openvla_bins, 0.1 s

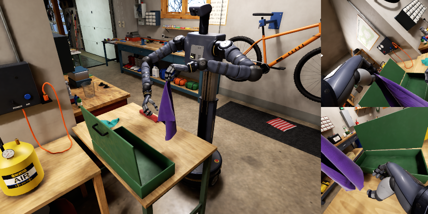R -49 30 1418, 63 76 -16, -66 42 -62, 46, tips 15 16 125, 21 77 126, 4 78 125, -13 79 121, -27 81 110. L 42 -170 1174, -62 75 22, 78 57 25, 0, tips 15 -43 124, 22 -52 126, 3 -48 125, -13 -47 122, -28 -49 110. Base. Camera 926, -2 -89 -46

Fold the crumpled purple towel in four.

128 128 127 128 128 128 124 128 128 128 128 128 128 128 128 128 128 128 128 128 128 128 128 128 128 128 130 129 0 128 128 128 128 128 128 128 128 128 128 128 128 128 128 128 128 128 128
